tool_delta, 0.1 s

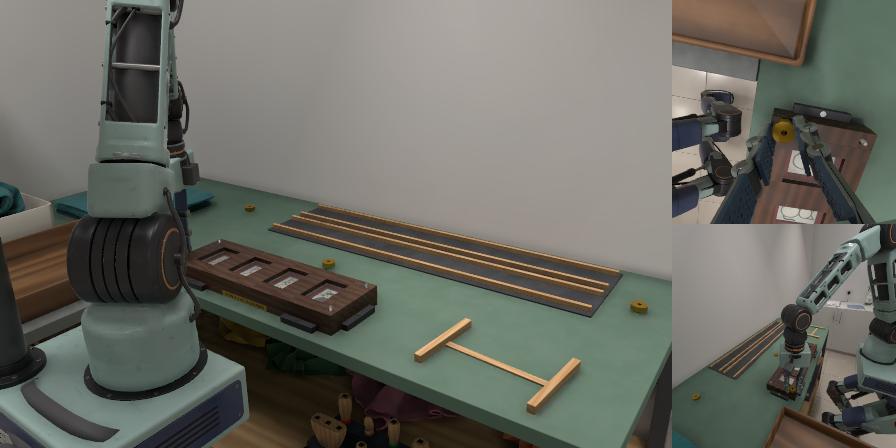R -320 447 1110, 0 100 1, 20 -1 98, 24. Base. Camera 512, -1 35 94, 100 3 0

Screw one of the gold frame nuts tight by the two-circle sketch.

R500500501500500507495
